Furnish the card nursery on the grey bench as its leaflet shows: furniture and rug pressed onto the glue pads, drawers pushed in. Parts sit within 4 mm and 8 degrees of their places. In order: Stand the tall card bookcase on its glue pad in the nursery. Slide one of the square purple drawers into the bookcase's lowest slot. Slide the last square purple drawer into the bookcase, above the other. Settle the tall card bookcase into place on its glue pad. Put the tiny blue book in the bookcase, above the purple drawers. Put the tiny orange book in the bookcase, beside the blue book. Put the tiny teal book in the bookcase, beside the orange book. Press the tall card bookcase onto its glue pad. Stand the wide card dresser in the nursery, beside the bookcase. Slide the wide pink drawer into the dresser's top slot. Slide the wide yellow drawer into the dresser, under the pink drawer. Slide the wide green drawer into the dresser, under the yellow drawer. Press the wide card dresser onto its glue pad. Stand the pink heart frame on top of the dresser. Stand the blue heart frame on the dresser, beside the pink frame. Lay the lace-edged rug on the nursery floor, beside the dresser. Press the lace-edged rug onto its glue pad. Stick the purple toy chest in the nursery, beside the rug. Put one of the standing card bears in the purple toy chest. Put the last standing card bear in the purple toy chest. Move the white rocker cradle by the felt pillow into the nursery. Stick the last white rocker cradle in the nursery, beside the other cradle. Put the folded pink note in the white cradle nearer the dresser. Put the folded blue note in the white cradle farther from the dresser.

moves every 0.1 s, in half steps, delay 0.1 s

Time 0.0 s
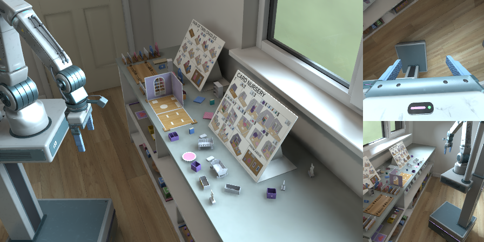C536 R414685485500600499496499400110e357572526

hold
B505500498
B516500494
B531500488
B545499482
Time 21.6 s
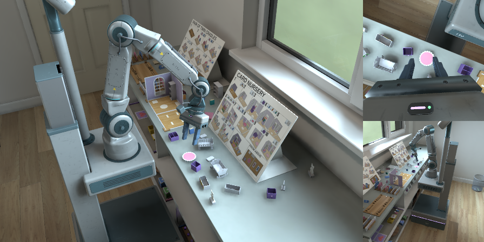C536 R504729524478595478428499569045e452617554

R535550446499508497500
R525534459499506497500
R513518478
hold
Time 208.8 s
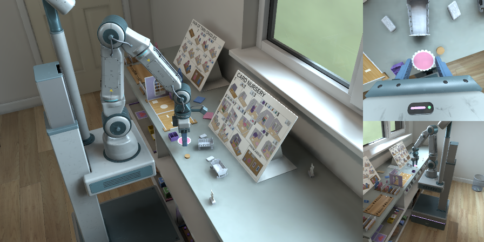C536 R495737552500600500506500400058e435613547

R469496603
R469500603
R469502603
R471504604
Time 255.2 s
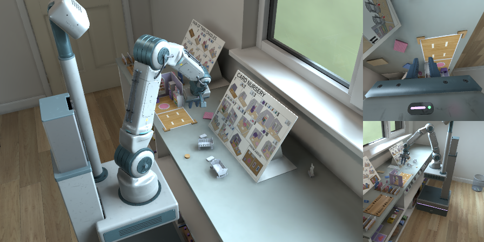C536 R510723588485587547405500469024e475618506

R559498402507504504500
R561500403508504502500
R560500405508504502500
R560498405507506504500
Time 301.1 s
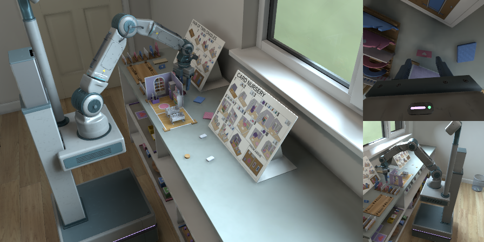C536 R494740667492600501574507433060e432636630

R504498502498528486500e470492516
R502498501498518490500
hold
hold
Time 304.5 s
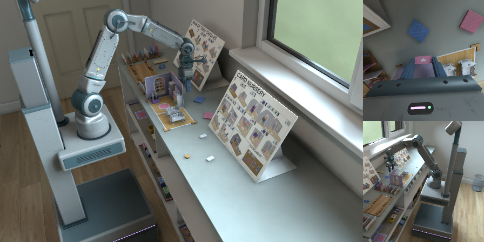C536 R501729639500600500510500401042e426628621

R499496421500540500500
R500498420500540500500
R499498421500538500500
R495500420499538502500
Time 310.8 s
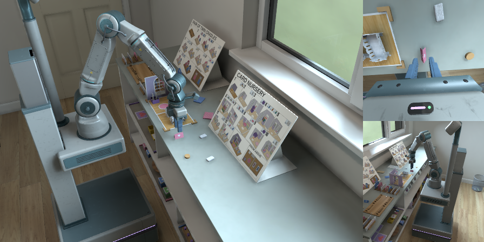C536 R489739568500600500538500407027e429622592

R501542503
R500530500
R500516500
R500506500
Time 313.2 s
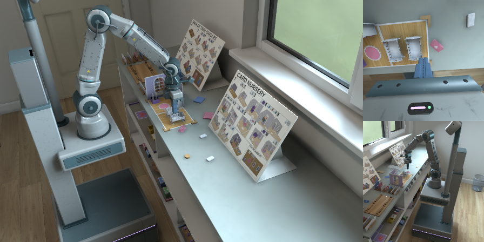C536 R485730596500600501538501407002e415617597

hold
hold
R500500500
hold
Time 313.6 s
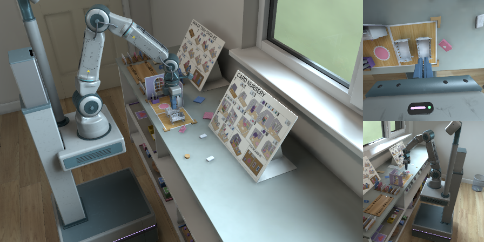C536 R484730600499600501538501407002e414617598

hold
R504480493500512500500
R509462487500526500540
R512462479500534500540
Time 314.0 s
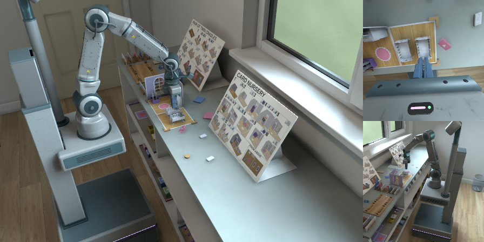C536 R485724598500600501526501403025e412617596

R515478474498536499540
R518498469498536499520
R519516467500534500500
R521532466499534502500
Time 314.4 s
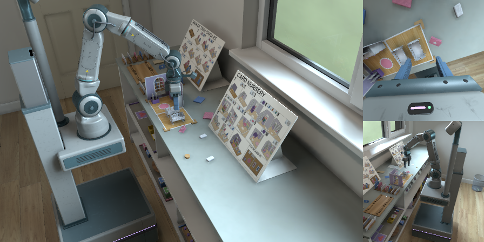C536 R488724592500600501503501400060e415617597

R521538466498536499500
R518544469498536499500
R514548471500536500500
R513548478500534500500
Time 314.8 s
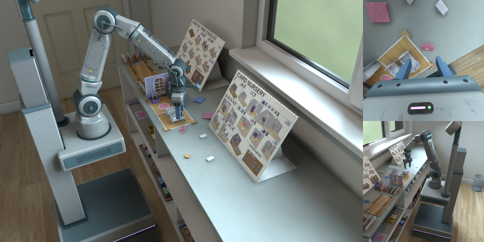C536 R492734585500600500475500403060e424621599

R508540484498528499500
R504524493498516499500
R501508498
hold
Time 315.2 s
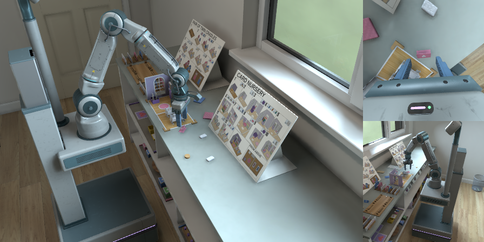C536 R494740583500600500463500407060e429623601

hold
R500520500
R498540499
R498544499
R498536499
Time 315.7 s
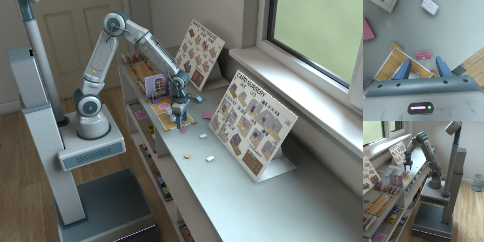C536 R493745583500600500463500407060e433626601

R500528500
R500522500
R500512500
hold
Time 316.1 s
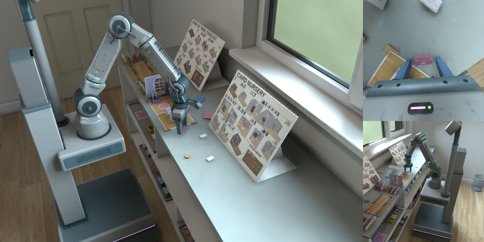C536 R493750583500600500463500407060e436627601

hold
R500506500499498502477
hold
hold
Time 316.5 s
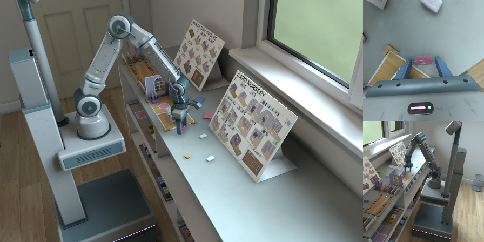C536 R493750583500600500464500407042e436627601

hold
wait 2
R499484497
R499458497500496500500
R500424500501476498500
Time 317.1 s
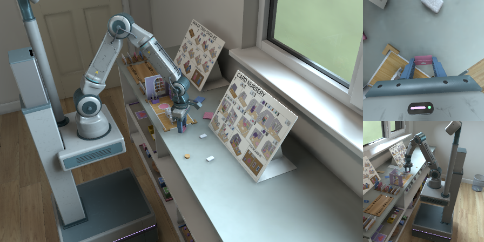C536 R493748583500600500464500407042e433626601

R499404502500454500500
R500392500500440500500
R501390498500432500500
R501396489501428503500
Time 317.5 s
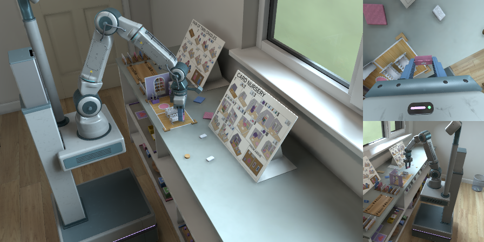C536 R493727583501600500499500400042e419618595

R502406479499428502500
R501426458500428500500
R499446444500430500500
R500470437500440500500
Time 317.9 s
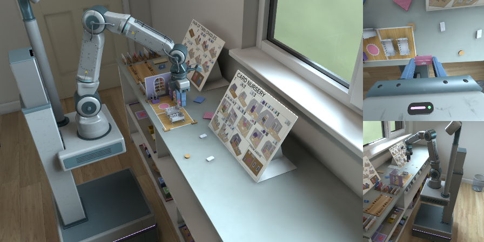C536 R493708576500600500551500414041e412616590

R501490436500448500500
R501512431500448500500
R501530429500442500500
R501552440500434500500
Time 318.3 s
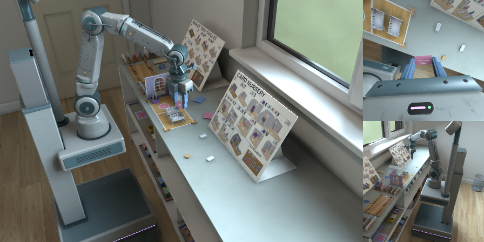C536 R493707562500600500582500442041e416617586

R499572453498428499500
R499592470498428499500
R498602486500430500500
R500606496500432500500e554524491
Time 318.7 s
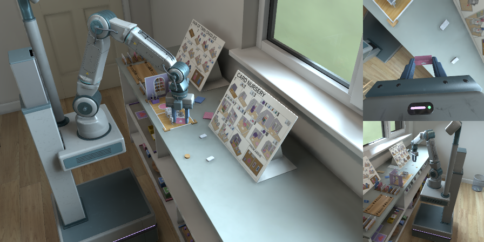C536 R493724553499600499600501491041e425621583

R498602499499436497500
R500580500499448497500
R500554500500464500500
R500528500500482500500
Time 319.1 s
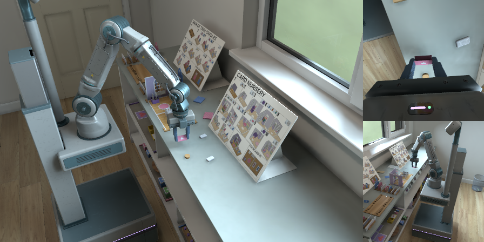C536 R493745552500600499593501536041e435626580

hold
hold
hold
R500508500
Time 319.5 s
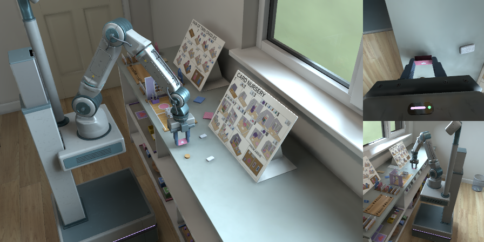C536 R493746553500600499592500538041e435626579

R500516500
R500518500
R500514500
R500510500
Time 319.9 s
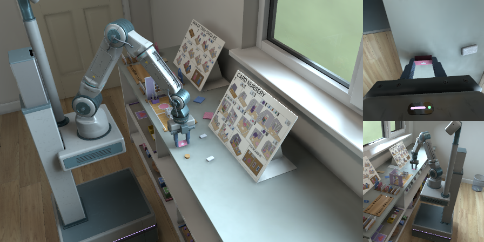C536 R493749553500600499593500538041e437627579

R500508500
hold
hold
R499504502500500500515
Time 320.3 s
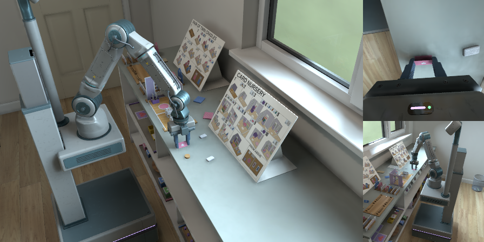C536 R493750553500600499593500538041e438628579

hold
R500502500
hold
R500494500
R500478500
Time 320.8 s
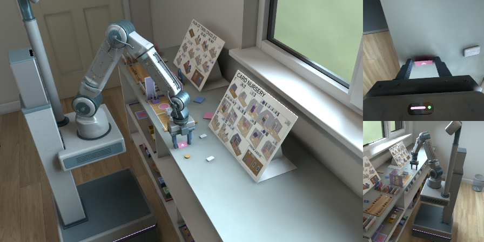C536 R493750553501600499593500538057e438628579

R500460500
R500448500
R500446500
R500450500
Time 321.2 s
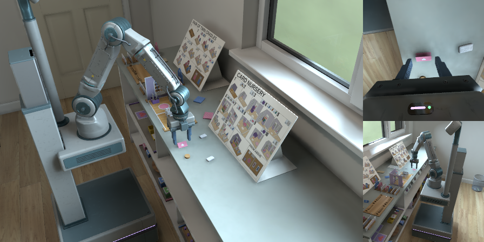C536 R493740553501600499593500538056e431624580

R500464500
R500484500
hold
hold
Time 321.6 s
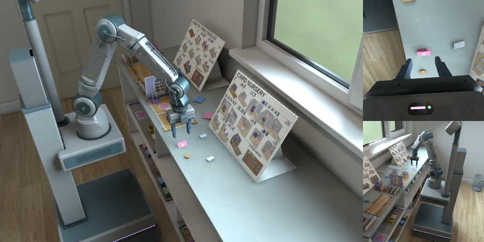C536 R493735553501600499593500538056e429622580

R500504500513500504500
R500508500528500511504
R501510498533500514500
R501508503534500512500
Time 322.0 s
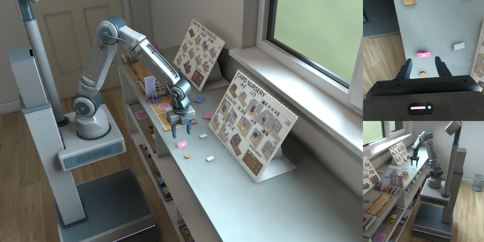C536 R493736553495599512593500538061e433625575

R501506503536500513500
R500506500536500513500
R502506501533500514500
R500506500533502514500e539540461
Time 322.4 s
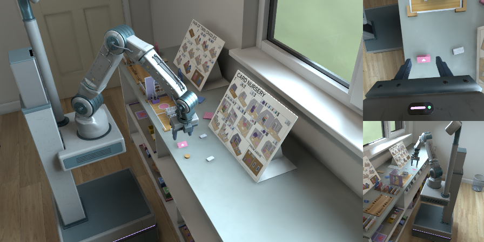C536 R493738553485592536593500538060e441632565

R500506500536502513500
R500504500536500513500
R501504498531500513500
R501504498528500511500
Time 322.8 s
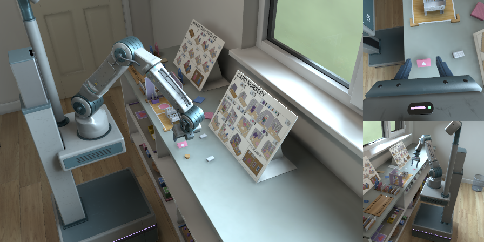C536 R493739553476578558593500538060e448642556

R500502500517500506500
hold
hold
hold
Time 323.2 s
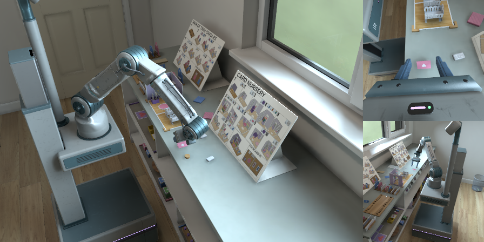C536 R493739553473571566593500538060e450645553

R499518502
R496536503500502500500
R496540503
R497532501
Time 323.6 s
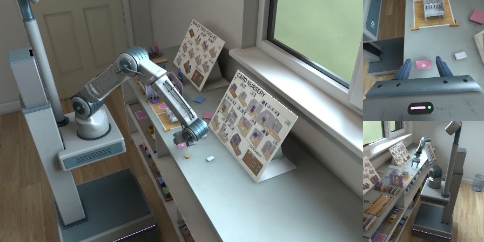C536 R493745553474570566593500537060e452647552

R499524502
R500520500
R500512500
hold
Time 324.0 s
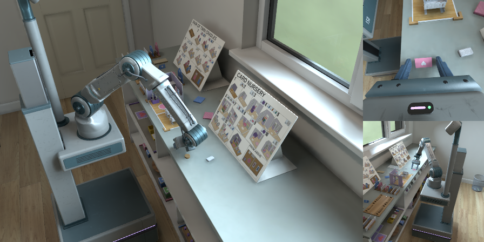C536 R493749553474570566593500537060e453649551

R500506500500500500477
hold
hold
hold
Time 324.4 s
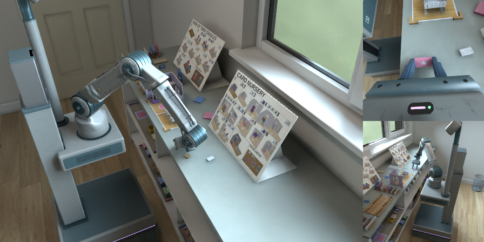C536 R493749553474570566593500537042e453649551

hold
R501506503498500499495
hold
hold
R502486501
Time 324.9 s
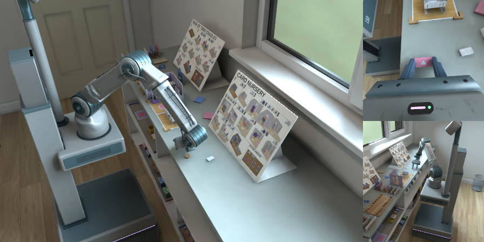C536 R493749553474570566593500537042e453649551

R502462501496500500500
R499438497479500492500
R501426494461498485500
R504416488447498481500
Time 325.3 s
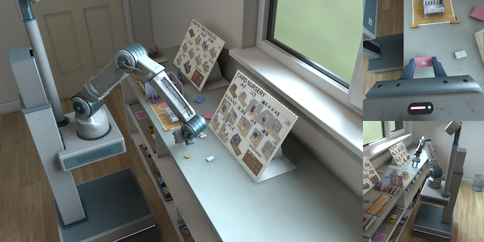C536 R493737552478581555593500537042e445638559

R504414487440498477500
R503418490436498475500
R501428498438498476500
R496450512444498479500
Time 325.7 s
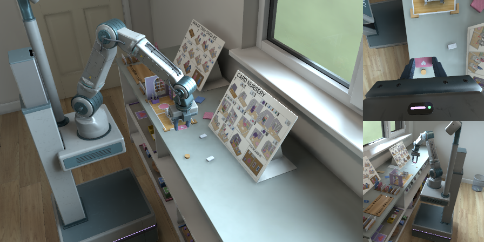C536 R494720551495599513593500538042e426621576

R492476521449500481500
R491512522449500481500
R492542516447498481500
R496558507447498481500
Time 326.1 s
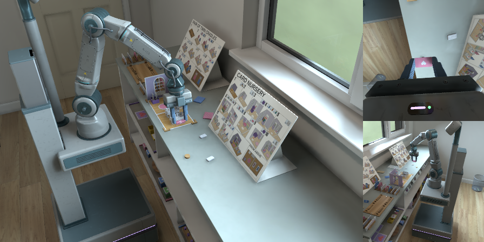C536 R492721555509596474592501538042e414617586

R501564498448498479500
R504566493450498480500e551522572
R502566492452500481500e568538596
R503562490453500481500
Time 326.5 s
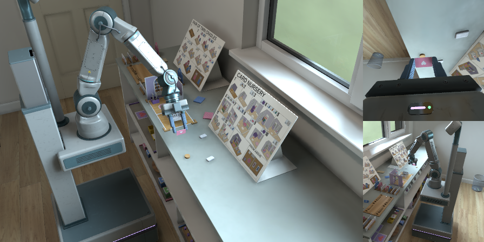C536 R493737554525575439592501539042e424621600

R503552490460500482500
R502538492469500487500
R501520494481500493500
R502506496493500496500
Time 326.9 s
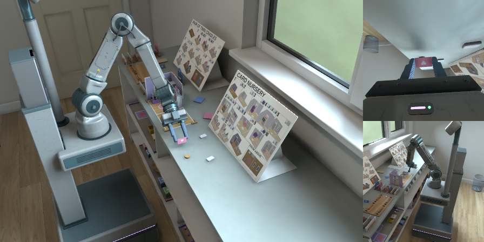C536 R493743553531560426592501539042e435632618

hold
hold
R500510500
R498518499
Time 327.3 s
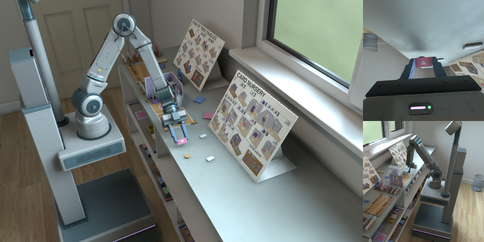C536 R493745553531560426592501539042e436633619

R500518500
R500512500
R500510500
R500508500
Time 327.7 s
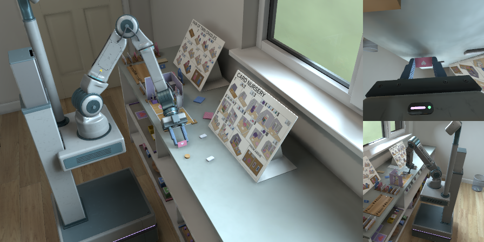C536 R493747553531560426592501539042e439636621

R500506500
hold
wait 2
R500504500
hold
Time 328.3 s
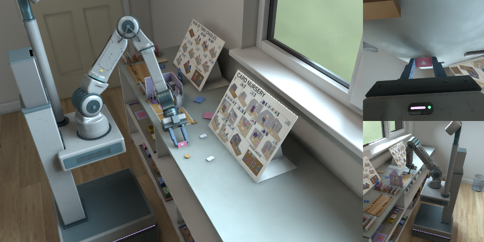C536 R493748553531560426592500539042e439636621

hold
R500504500501500503514
hold
hold
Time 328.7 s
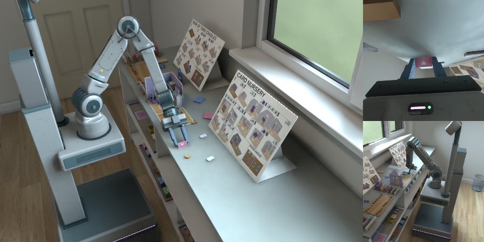C536 R493748553531560426592501539056e439637621

hold
R498494499
R498484504
R496474507
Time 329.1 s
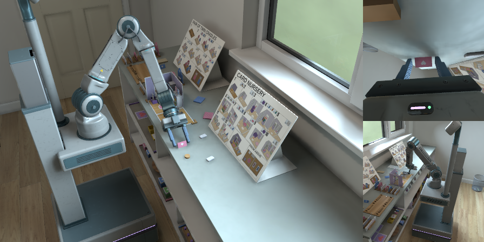C536 R493747553530560426592501539056e438635620

R496468509
R496468509
R496470509
R497478505
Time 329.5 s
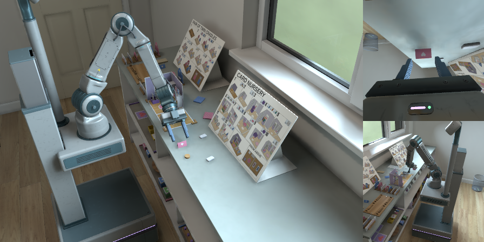C536 R492741555530560426592501539056e432630617

R499490502
hold
hold
hold
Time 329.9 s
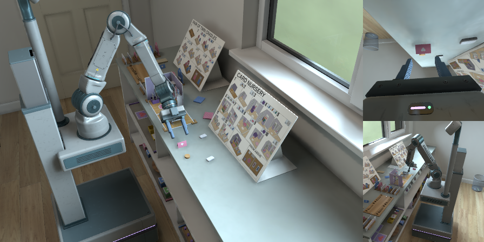C536 R492739556530560426592501539056e431629616

R497500496508516502500
R496500494518536504500
R495502493529550505500
R494502495535556506471
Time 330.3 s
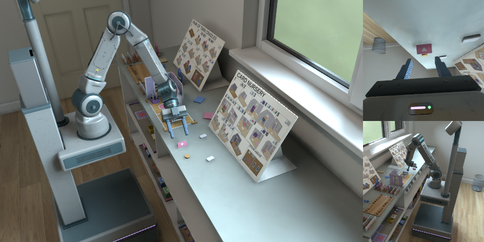C536 R491739555512569429599500517056e433628610

R495502497537560502500
R496502500537562498500
R497502501534558494500
R500500500529552490500
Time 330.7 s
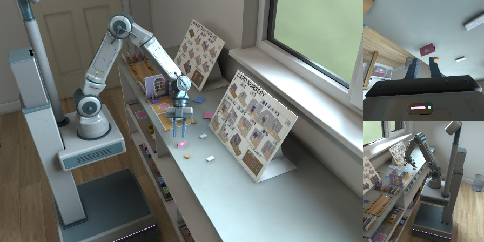C536 R490739554488584448598501478027e437628598

R503500499526550488500
R503498499527552486500
R504500500528556480500
R507498499528560476500
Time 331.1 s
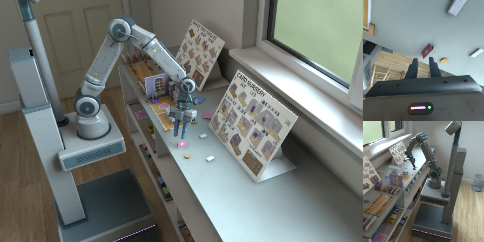C536 R491739554482595476578500438027e437627590

R508496497524562474500
R511496496520560472500
R508498497516550477500
R506498496512536481500
